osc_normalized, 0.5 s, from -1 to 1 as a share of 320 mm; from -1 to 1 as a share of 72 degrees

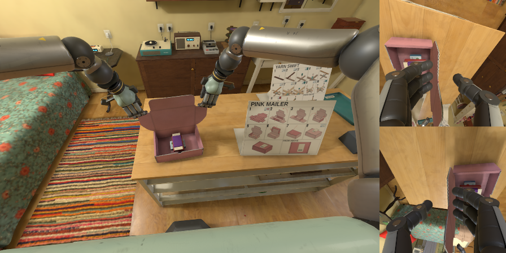R 663 -116 1073, 18 32 -93, -98 -4 -20, 36, tips 0 -28 145, 23 25 147, 0 26 146, -23 26 146. L 626 185 1074, 25 -25 -93, 96 18 21, 36, tips 0 28 145, 23 -26 147, 0 -26 146, -23 -26 147. Base. Head -5 50. Camera 129 -6 1526, 63 -5 -77, -8 -100 0

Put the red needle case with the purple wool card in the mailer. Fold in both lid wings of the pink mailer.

[-0.012, -0.012, -0.171, -0.001, -0.013, -0.014, 0.63, 0.000, 0.023, 0.000, 0.000, -0.023, 0.000, 0.000, -0.023, 0.001, 0.000, -0.020, -0.001, -0.005, 0.006, -0.173, 0.004, -0.016, 0.000, 0.61, 0.000, -0.017, 0.001, 0.000, 0.025, -0.001, 0.000, 0.023, -0.001, 0.000, 0.022, 0.000, 0.000, 0.000, 0.000, 0.000, 0.000]
